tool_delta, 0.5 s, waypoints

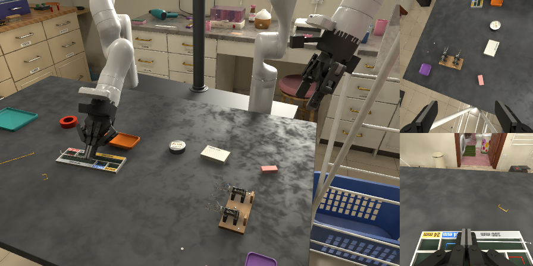R -303 491 638, -19 66 -73, -97 0 25, 0. L 243 294 581, -37 92 -16, 6 19 98, 85. Camera 536, 0 56 83, 100 -1 0

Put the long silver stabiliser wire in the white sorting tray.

R496501505501500499501 L500500500
